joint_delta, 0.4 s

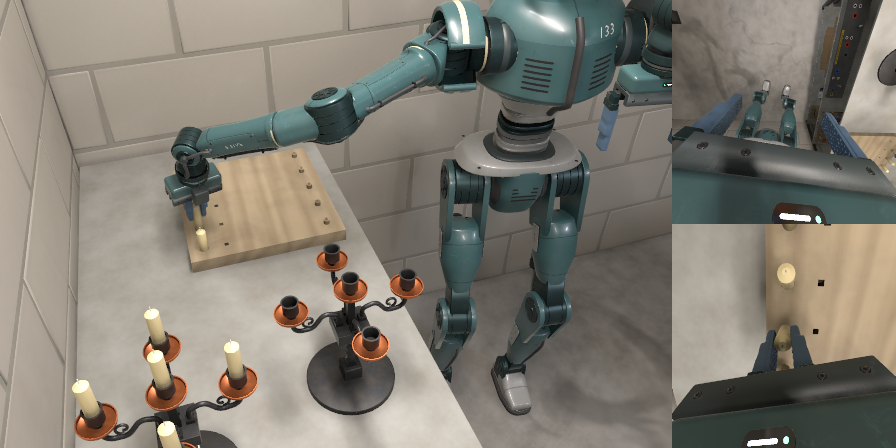R joints 81 51 115 58 73 61 49, 101 -781 938, -24 -12 -96, -44 90 0, 19. L joints 117 12 -89 85 -64 99 -105, 417 -4 1257, 0 0 -100, 0 -100 0, 110. Torso joints 493. Base. Camera 1214 -563 1780, -77 7 -63, 10 99 -2

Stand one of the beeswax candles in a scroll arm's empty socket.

R610423393609498527389481 L500500500499500500499500 B500500500
